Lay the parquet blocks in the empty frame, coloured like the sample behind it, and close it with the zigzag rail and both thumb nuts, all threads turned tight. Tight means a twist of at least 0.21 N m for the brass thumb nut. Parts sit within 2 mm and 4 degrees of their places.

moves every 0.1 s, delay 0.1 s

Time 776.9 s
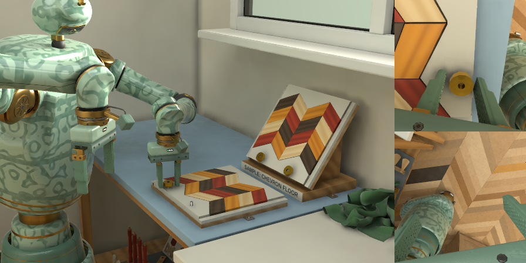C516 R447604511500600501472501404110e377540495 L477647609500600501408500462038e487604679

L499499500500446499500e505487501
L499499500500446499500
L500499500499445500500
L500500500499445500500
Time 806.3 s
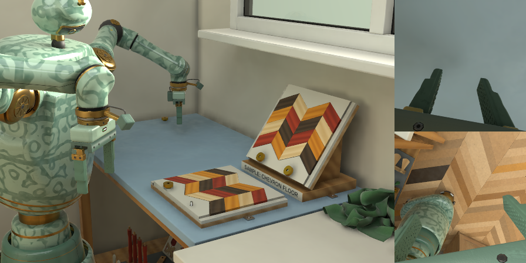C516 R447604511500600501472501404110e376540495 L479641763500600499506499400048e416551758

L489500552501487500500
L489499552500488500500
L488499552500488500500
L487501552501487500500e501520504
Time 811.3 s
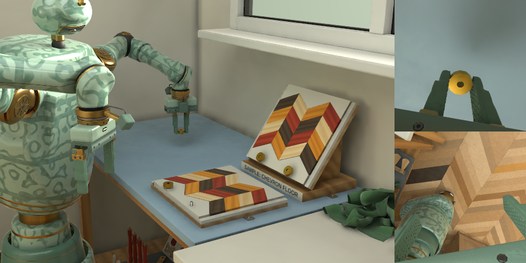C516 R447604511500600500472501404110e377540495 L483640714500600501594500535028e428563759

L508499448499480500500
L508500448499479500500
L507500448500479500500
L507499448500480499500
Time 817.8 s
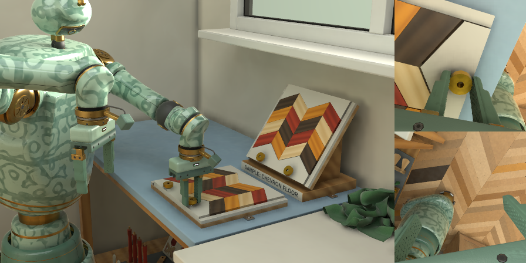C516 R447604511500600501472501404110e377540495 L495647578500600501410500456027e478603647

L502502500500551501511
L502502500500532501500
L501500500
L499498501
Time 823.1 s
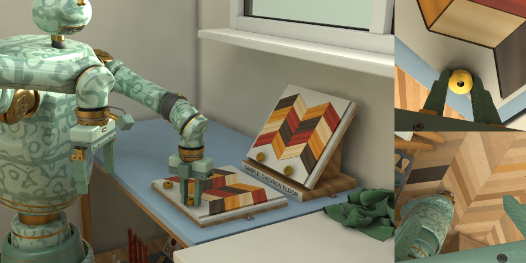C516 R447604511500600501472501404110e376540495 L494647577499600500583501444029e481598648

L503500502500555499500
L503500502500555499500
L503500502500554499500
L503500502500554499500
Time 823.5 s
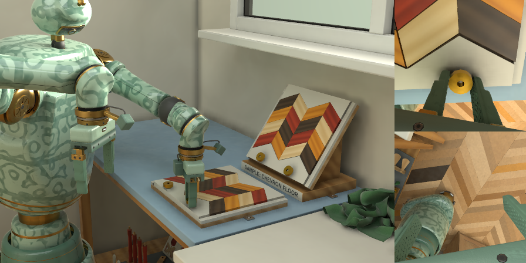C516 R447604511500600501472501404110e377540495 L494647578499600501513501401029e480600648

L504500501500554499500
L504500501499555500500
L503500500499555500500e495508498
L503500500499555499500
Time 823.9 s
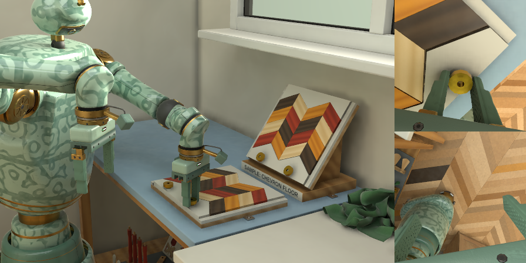C516 R447604511500600501472501404110e377540495 L494647578499600501436500424029e479602647

L503500500499554499500
L503500500499554500500
L502500499499551500510
L502500499499531500509
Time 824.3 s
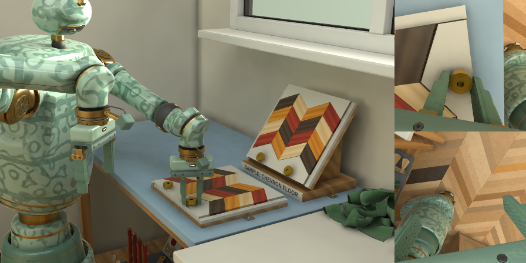C516 R447604511500600501472501404110e377540495 L495647578499600501400499496029e477605646

L501501499500511500500
hold
hold
L500499501
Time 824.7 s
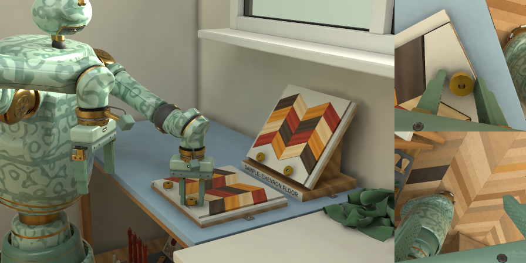C516 R447604511500600501472501404110e377540495 L495647578500600501401499515038e476605646

hold
hold
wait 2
L500500500500477500500
L500499500500453500500
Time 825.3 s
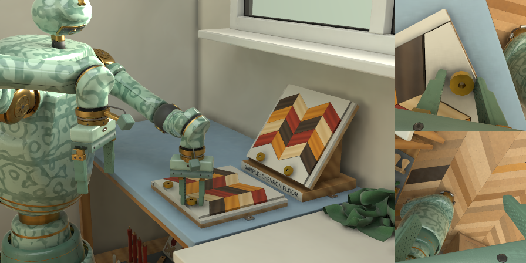C516 R447604511500600501472501404110e377540495 L495647578500600501401499514038e476605646

L499499501500446499500
L499499501500445499500
L500499500500445500500e501498500
L500499500500446500500
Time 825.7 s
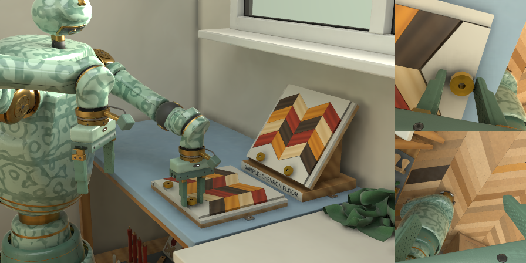C516 R447604511500600501472501404110e377540495 L495647578500600501419500442038e478603647

L499500500500446500500
L499499500500445500500
L500499500500445500500
L500499500500445500500
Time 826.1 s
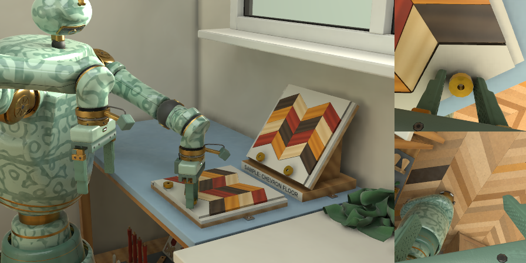C516 R447604511500600501472501404110e377540495 L495647578499600500500500400038e479601648

L500500501501446500500
L500499500501446500500
L499499500500445500500
L499499501500445499500
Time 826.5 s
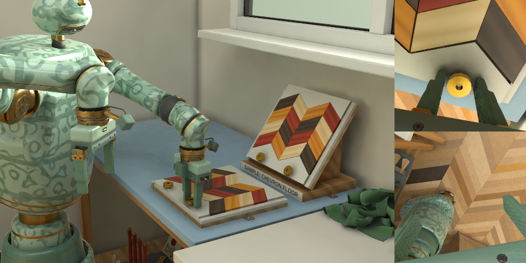C516 R447604511500600501472501404110e377540495 L495647578499600501566501425038e481599648

L500499500500445500500e501496500
L500499500500446500500
L499500500500446500500
L499500500500446500500
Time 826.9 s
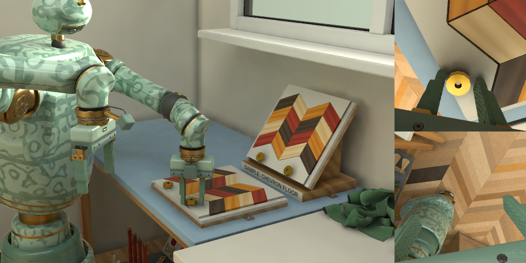C516 R447604511500600501472501404110e377540495 L495647578500600501600500499038e482597649

L500499500500445500500
L500499501500445500500
L500499501500446500500
L499499500500446500500
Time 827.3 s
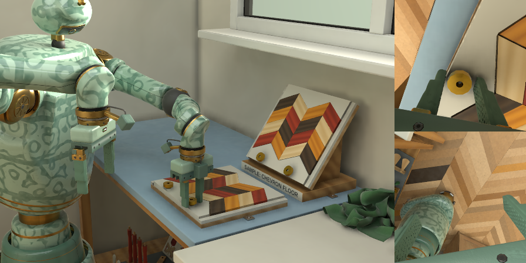C516 R447604511500600501472501404110e377540495 L495647578500600501567500574038e483593649

L499499500500445500500
L499499500500445500500
L500499500500445500500
L500499500500449500481
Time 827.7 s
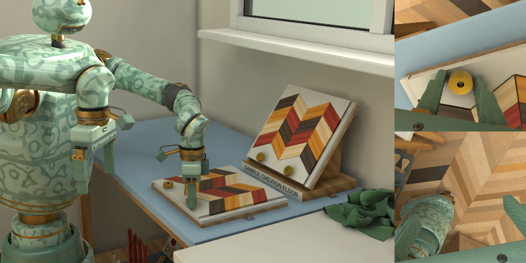C516 R447604511500600501472501404110e377540495 L495647578500600501490499600038e484589649

L500499500500469500500
hold
hold
hold
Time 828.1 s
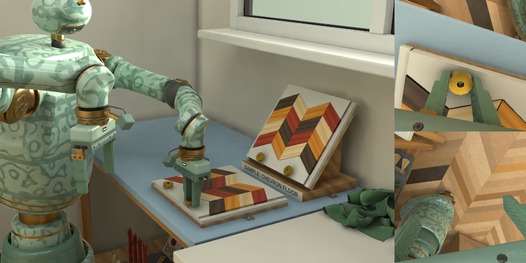C516 R447604511500600501472501404110e377540495 L495647578499600501445499583028e485587649

hold
L500500500499523500500
L500500500499547500500
L500500500500555500500
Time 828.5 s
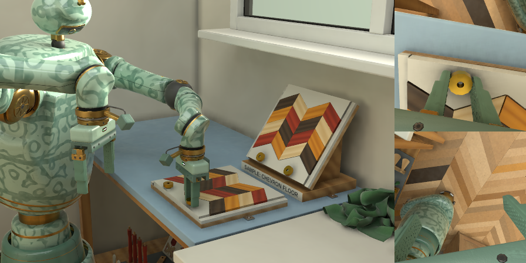C516 R447604511500600501472501404110e377540495 L495647578499600500466499594027e485588649

L500500500500555500500e497512499
L500500500500555500500
L500500500500555500500
L501500501499554500500
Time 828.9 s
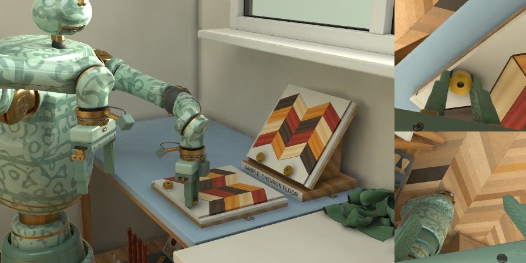C516 R447604511500600501472501404110e376540495 L495647578500600501547499588027e484592649

L501500501500555500500
L501500501500555500500
L501500501500554500500
L501500501500554500500
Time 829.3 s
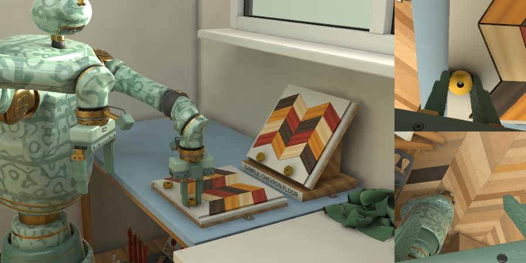C516 R447604511500600501472501404110e376540495 L495647578500600501599500514027e482596648

L501500501500555500500
L501500501500555500500
L502500501500554501500
L502500501500554501500
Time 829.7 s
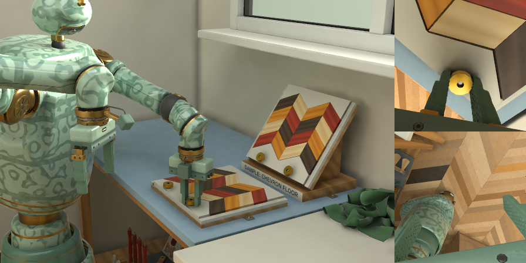C516 R447604511500600501472501404110e376540495 L495647578500600501583500444027e481598648

L502500501500555500500
L502500501500555500500
L502500501500555500500
L502500501500554500500
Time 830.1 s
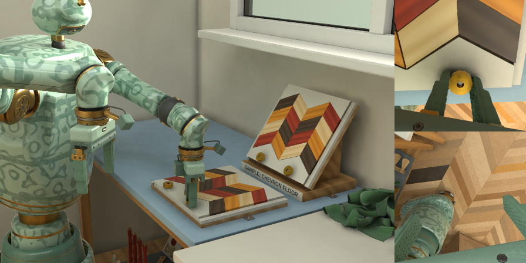C516 R447604511500600501472501404110e377540495 L495647578499600501514501401027e480601648

L502500501499554500500
L502500501499555500500
L502500501500555500500
L502500501499555500500
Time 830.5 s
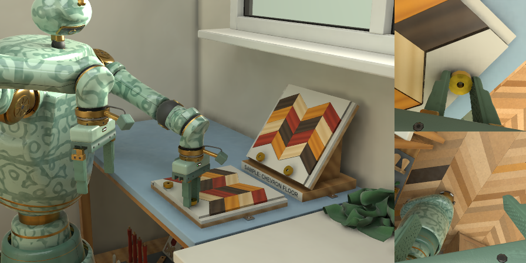C516 R447604511500600501472501404110e377540495 L495647578499600501435500424027e478603647

L502500500499554500500
L502500500499555500500
L502500500500551500511e495506498
L502500500500531500500
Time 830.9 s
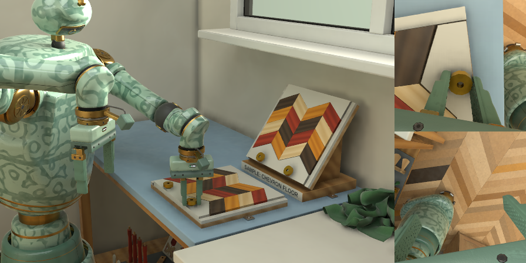C516 R447604511500600501472501404110e377540495 L495647578500600501400500496027e477605646

L501501500499510500500
hold
L499499501500500500500
hold
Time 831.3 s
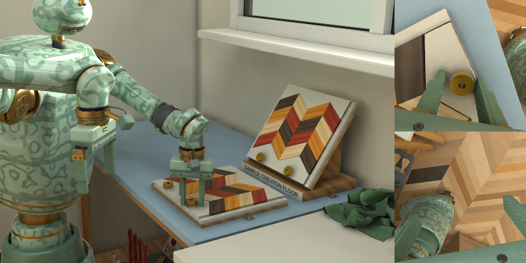C516 R447604511500600501472501404110e377540495 L495648578500600500401500514038e476606646

hold
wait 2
L500499500500477500500
L500499500500454500500
L500500500500446500500
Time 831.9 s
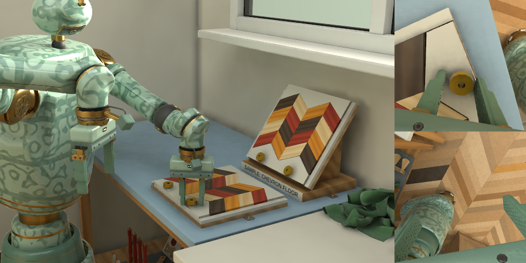C516 R447604511500600501472501404110e377540495 L495647578500600501400500500038e476605646

L499500500500445500500
L499499500500445500500
L500499501500445499500e501497501
L500499501500445500500
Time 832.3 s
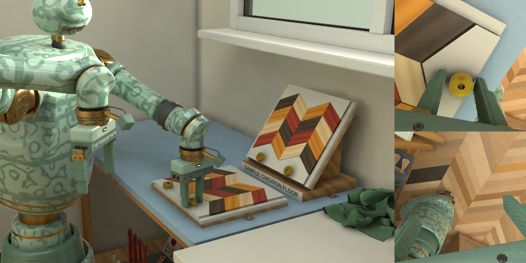C516 R447604511500600501472501404110e376540495 L495648578499600500433500426038e478603647

L499500500500446500500
L499500500501446500500
L500499500500445500500
L500499500500445500500
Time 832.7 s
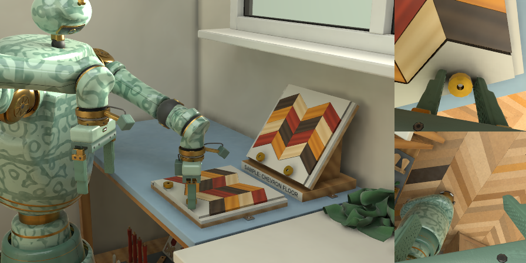C516 R447604511500600501472501404110e377540495 L495648578500600501510501400038e479601647

L500499501500446500500
L500499501500445500500
L499499500501445500500
L499499500500446500500
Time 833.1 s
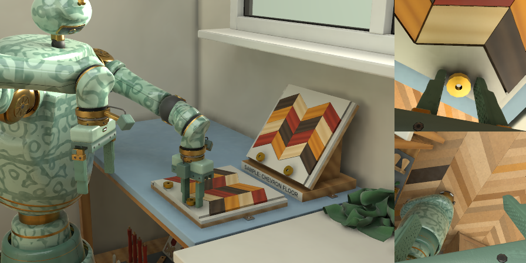C516 R447604511500600501472501404110e377540495 L495648578500600500581500441038e481599649

L499499500500446500500e502497501
L499500500500445500500
L500499500500445500500
L500499500500446500500
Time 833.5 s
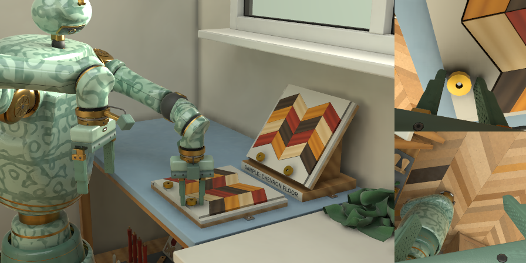C516 R447604511500600501472501404110e377540495 L495648578500600501598500520038e482597649

L500499501500446500500
L500499500500445500500
L499499500500445500500
L499499500500445500500
